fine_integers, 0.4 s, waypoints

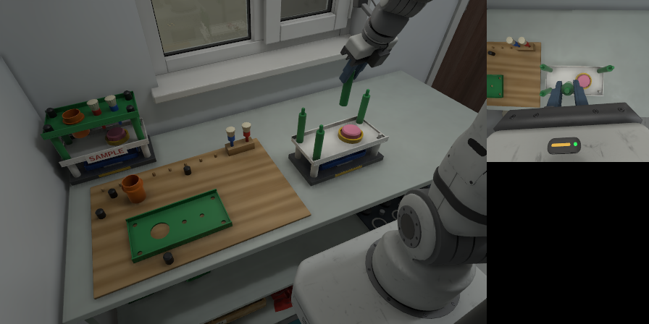R 472 -119 308, 40 4 -91, 11 -99 0, 21. Base. Camera -70 375 674, 68 -25 -69, -38 -92 -5
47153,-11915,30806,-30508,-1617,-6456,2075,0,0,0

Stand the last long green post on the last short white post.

44414,-21643,27887,-30813,-312,-6450,1087,-11,0,0
